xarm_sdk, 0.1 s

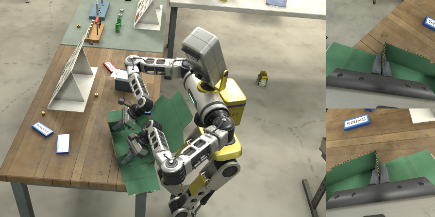R 449 -113 900, 67 -15 -73, -18 -98 4, 2. L 450 113 899, 67 15 -73, 18 -98 -4, 2. Base. Camera 671 1251 2199, -25 -72 -65, -96 26 7
right.set_servo_cartesian([448.8, -112.7, 899.7, 177.1, -43.4, -8.2])
right.set_gripper_position(17)
left.set_servo_cartesian([449.5, 113.1, 899.2, -177.2, -43.2, 8.3])
left.set_gripper_position(17)
base.move(0.0, 0.0, 0.0)

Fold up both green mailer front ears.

right.set_servo_cartesian([449.1, -110.4, 897.7, 176.1, -43.3, -11.9])
right.set_gripper_position(0)
left.set_servo_cartesian([449.4, 110.8, 897.2, -175.8, -43.0, 11.6])
left.set_gripper_position(0)
base.move(-0.2, 0.0, 0.0)
